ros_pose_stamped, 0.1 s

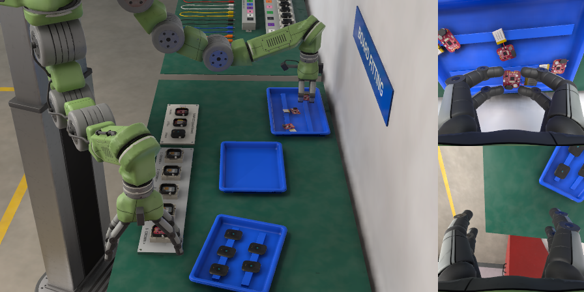R 465 -518 989, 0 0 -100, 87 49 0, 126, tips 18 -74 147, 18 74 147, -18 74 147, -18 -74 147. L 560 463 852, 1 1 -100, -26 97 0, 24, tips 18 22 130, 18 -18 130, -18 -19 130, -18 20 131. Base. Camera 973 -1352 1883, -31 77 -55, 93 37 0
right_pose: {position: {x: 0.4653, y: -0.5176, z: 0.9887}, orientation: {x: -0.507, y: -0.862, z: 0.002, w: 0.001}}
right_gripper: {position: 0.1261}
right_thumb: {thumb_x: 0.0184, thumb_y: -0.0738, thumb_z: 0.1467}
right_index: {index_x: 0.0184, index_y: 0.0737, index_z: 0.1467}
right_middle: {middle_x: -0.0184, middle_y: 0.0737, middle_z: 0.1467}
right_ring: {ring_x: -0.0184, ring_y: -0.0737, ring_z: 0.1467}
left_pose: {position: {x: 0.5603, y: 0.4634, z: 0.8515}, orientation: {x: -0.132, y: 0.991, z: 0.002, w: 0.005}}
left_gripper: {position: 0.0238}
left_thumb: {thumb_x: 0.0184, thumb_y: 0.0216, thumb_z: 0.1299}
left_index: {index_x: 0.0184, index_y: -0.0182, index_z: 0.1296}
left_middle: {middle_x: -0.0184, middle_y: -0.0192, middle_z: 0.1301}
left_ring: {ring_x: -0.0184, ring_y: 0.0202, ring_z: 0.1306}
base: {forward: 0.0000, left: 0.0000, turn_left: 0.000}

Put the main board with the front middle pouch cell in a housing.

right_pose: {position: {x: 0.4653, y: -0.5178, z: 0.9885}, orientation: {x: -0.507, y: -0.862, z: 0.001, w: 0.002}}
right_index: {index_x: 0.0184, index_y: 0.0736, index_z: 0.1467}
right_middle: {middle_x: -0.0184, middle_y: 0.0736, middle_z: 0.1467}
right_ring: {ring_x: -0.0184, ring_y: -0.0736, ring_z: 0.1467}
left_pose: {position: {x: 0.5523, y: 0.4351, z: 0.8637}, orientation: {x: -0.132, y: 0.991, z: 0.002, w: 0.003}}
left_gripper: {position: 0.0090}
left_thumb: {thumb_x: 0.0184, thumb_y: 0.0187, thumb_z: 0.1279}
left_index: {index_x: 0.0184, index_y: -0.0112, index_z: 0.1267}
left_middle: {middle_x: -0.0184, middle_y: -0.0112, middle_z: 0.1271}
left_ring: {ring_x: -0.0184, ring_y: 0.0112, ring_z: 0.1266}
